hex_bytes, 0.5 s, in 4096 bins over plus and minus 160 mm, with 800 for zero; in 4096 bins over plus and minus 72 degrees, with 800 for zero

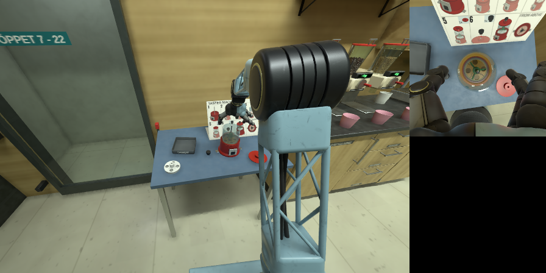R 175 464 815, 2 89 45, 100 -4 3, 131, tips 0 -78 175, 30 124 157, 0 76 178, -30 123 159. Base. Head -6 35. Camera 703, 0 58 81, 100 0 0

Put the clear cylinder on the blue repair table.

7037E89FF800800800238800800800800800800800800800800800800800800800800800
